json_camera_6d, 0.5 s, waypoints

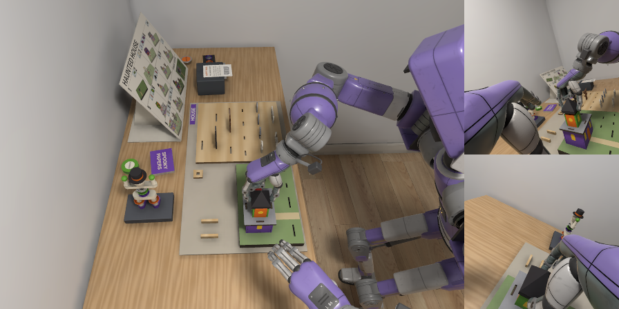R 74 112 844, 1 77 64, -100 2 -2, 29, tips 15 17 124, 15 77 125, 6 45 63, -10 43 56. L 140 228 658, -10 6 99, 68 73 2, 96, tips 15 12 123, 21 -106 124, 4 -106 125, -13 -107 122. Base. Camera 887, 0 -62 -78
{"right": {"position": [0.074, 0.112, 0.844], "rotation": [0.029, 0.638, -0.770, -1.000, 0.023, -0.018], "gripper": 0.029, "thumb": [0.015, 0.017, 0.124], "index": [0.015, 0.077, 0.125], "middle": [0.006, 0.045, 0.063], "ring": [-0.010, 0.043, 0.056]}, "left": {"position": [0.140, 0.228, 0.658], "rotation": [0.726, -0.678, 0.115, 0.680, 0.733, 0.022], "gripper": 0.096, "thumb": [0.015, 0.012, 0.123], "index": [0.021, -0.106, 0.124], "middle": [0.004, -0.106, 0.125], "ring": [-0.013, -0.107, 0.122]}, "base": [0.000, 0.000, 0.000]}

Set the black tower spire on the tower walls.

{"right": {"position": [0.074, 0.116, 0.850], "rotation": [0.029, 0.638, -0.770, -1.000, 0.023, -0.018], "gripper": 0.014, "thumb": [0.016, 0.029, 0.122], "index": [0.016, 0.066, 0.123], "middle": [0.006, 0.045, 0.063], "ring": [-0.010, 0.043, 0.056]}, "left": {"position": [0.140, 0.228, 0.658], "rotation": [0.726, -0.678, 0.115, 0.680, 0.733, 0.022], "gripper": 0.096, "thumb": [0.015, 0.012, 0.123], "index": [0.021, -0.106, 0.124], "middle": [0.004, -0.106, 0.125], "ring": [-0.013, -0.107, 0.122]}, "base": [0.000, 0.000, 0.000]}
